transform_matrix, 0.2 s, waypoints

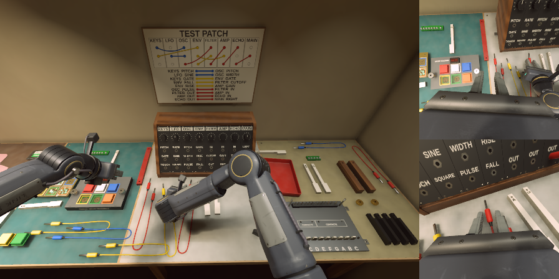R 536 92 16, 76 -22 -61, -27 -96 0, 27. L 467 331 216, 52 -9 -85, -16 -99 1, 24. Base. Head 0 42. Camera 56 2 746, 74 0 -67, 0 -100 0
right matrix: 0.593 -0.271 0.759 0.536 -0.163 -0.963 -0.216 0.092 0.789 0.004 -0.615 0.016; gripper: 0.027
left matrix: 0.840 -0.160 0.518 0.467 -0.133 -0.987 -0.090 0.331 0.526 0.007 -0.850 0.216; gripper: 0.024
base: 0.000 0.000 0.000
head: -0.002 0.733

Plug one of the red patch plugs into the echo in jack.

right matrix: 0.593 -0.270 0.758 0.536 -0.163 -0.963 -0.215 0.092 0.788 0.004 -0.615 0.016; gripper: 0.000
base: 0.001 0.000 -0.001
head: -0.004 0.733
